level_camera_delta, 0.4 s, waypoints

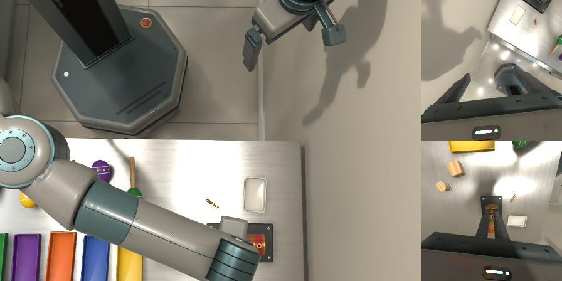R 31 845 -84, 0 100 0, 18 0 98, 14. L 128 683 301, 0 100 0, -82 0 -57, 128. Camera 963, 0 99 17, 100 0 0

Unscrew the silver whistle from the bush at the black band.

R500500500500501500486 L500500500500500500500
